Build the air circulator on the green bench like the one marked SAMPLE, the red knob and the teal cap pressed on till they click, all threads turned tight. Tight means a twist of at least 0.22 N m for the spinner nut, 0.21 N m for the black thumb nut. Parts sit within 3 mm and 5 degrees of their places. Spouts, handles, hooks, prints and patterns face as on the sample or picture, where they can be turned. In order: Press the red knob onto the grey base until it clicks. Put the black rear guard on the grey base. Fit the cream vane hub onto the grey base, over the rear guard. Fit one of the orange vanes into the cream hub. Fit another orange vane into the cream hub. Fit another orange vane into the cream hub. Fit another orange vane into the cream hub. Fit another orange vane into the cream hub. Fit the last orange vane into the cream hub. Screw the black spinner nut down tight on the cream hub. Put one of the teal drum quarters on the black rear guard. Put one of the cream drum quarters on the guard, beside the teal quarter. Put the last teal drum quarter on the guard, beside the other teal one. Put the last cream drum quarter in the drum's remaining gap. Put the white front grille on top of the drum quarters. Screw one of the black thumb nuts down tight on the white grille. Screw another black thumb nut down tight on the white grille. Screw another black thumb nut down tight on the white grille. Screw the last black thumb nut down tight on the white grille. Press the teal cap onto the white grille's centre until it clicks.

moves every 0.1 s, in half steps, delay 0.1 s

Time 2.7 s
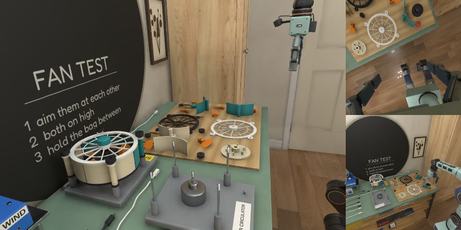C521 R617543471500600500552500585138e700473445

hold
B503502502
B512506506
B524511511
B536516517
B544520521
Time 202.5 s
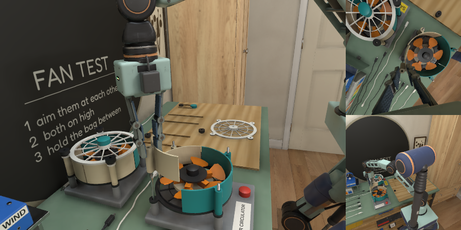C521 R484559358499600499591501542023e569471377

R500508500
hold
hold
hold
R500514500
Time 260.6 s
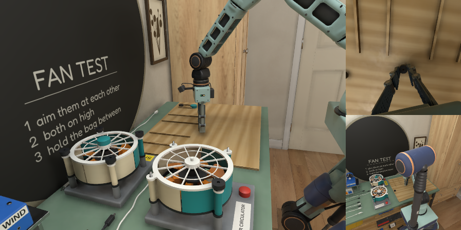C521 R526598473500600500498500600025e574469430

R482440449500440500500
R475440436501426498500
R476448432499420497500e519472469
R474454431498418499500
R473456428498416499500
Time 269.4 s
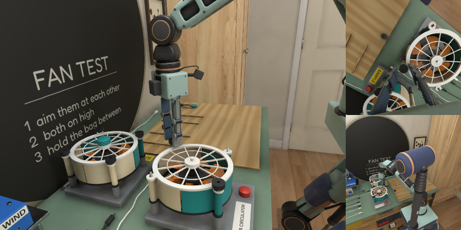C521 R496571394500600499573500432039e574465376

R500500500500386500500
R500500500500384500500
R500498500500386500500
R503500499500384500500
R501500498500384500500
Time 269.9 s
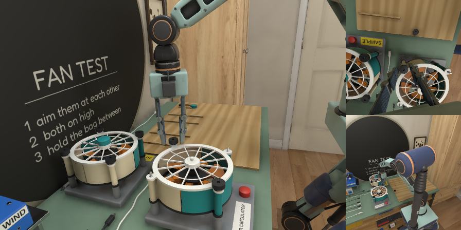C521 R496571394500600500597500523039e574463385

R500500500500384500500e500496523
R499500502500386500500
R500500500500384500500
R500500500500384500500
R500500500500384500500
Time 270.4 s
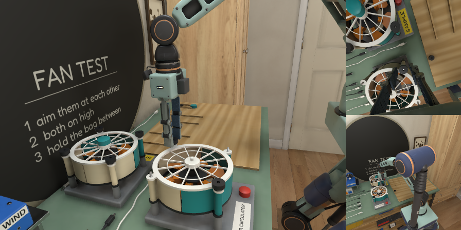C521 R496571394500600500523500597039e574462392

R500500500498386499500
R500500500498386499500
R500500500500386500500
R500500500500386500500
R500500500500386500500
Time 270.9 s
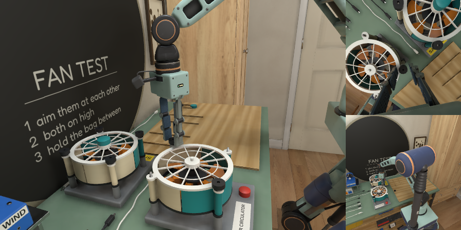C521 R496571394500600500424500565039e574462401

R500500500500384500500
R501500498500386500500
R500500500500384500500e498504522
R500502500500384500500
R500500500498384499500
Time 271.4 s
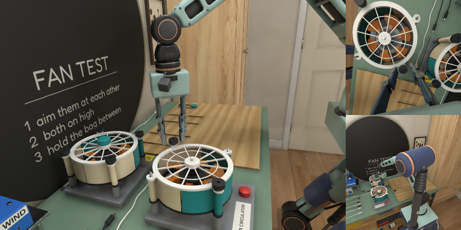C521 R496571394500600501413500451039e573463408

R500500500498386499500
R500500500500388500500
R500500500500390500500
R500500500500416500500
R499500502499442502461
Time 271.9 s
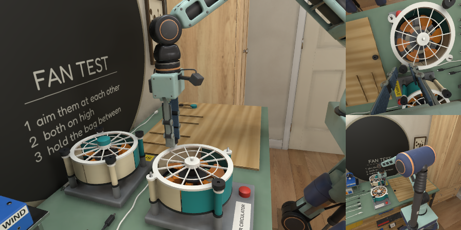C521 R496571394500600501488501401039e572466416

R500500500500470500500
hold
R500500500500500500500
hold
hold
